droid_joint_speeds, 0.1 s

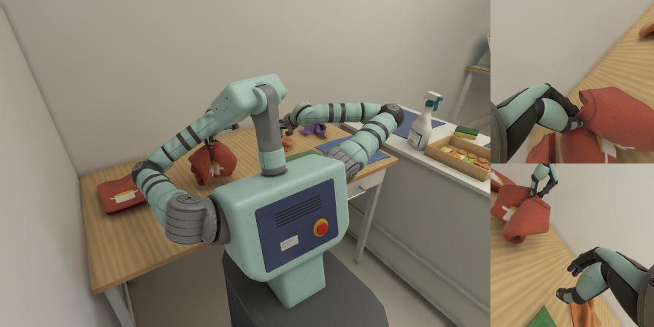R joints 37 103 -7 139 84 -58 67, 486 -248 950, 24 9 -97, 91 33 26, 35, tips 13 16 104, 18 63 105, 3 63 105. L joints 94 31 -46 108 95 -142 129, 559 -2 966, 14 0 -99, -99 0 -14, 1, tips 12 -28 105, 18 -40 105, 4 -42 106. Torso joints 129. Base. Camera -390 339 1523, 74 -39 -55, -49 -87 -4

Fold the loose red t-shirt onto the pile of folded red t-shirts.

[-0.19, 0.13, 0.13, -0.01, -0.04, 0.17, -0.01, 0.57, 0.000, 0.000, 0.000, 0.000, 0.000, 0.000, 0.000, 0.000, 0.000, 0.03, -0.02, -0.02, -0.01, 0.02, -0.02, 0.03, 1.00, 0.000, 0.000, 0.000, 0.000, 0.000, 0.000, 0.000, 0.000, 0.000, 0.000, 0.013, -0.005, -0.01]
